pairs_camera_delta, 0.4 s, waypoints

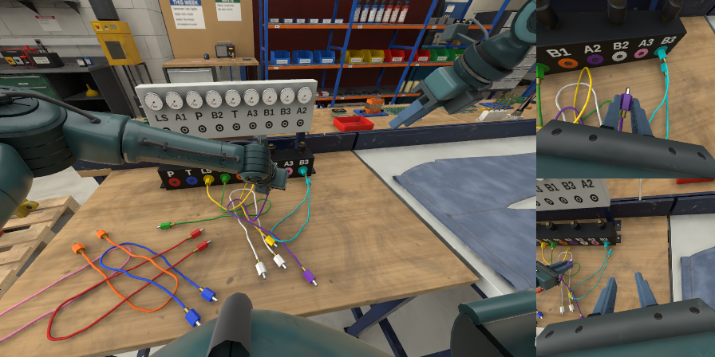R 304 -129 404, -21 35 91, 92 -24 30, 32. L 11 17 553, 18 23 96, 96 18 -23, 18. Base. Camera 455, 0 -77 -63

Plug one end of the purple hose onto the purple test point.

R: position x=+0 y=+0 z=+0 | L: position x=-39 y=-10 z=+48 rotation rx=-0.1 ry=-17.6 rz=-14.4 grip=-18 | base forward=+0 left=+0 turn_left=+0.0
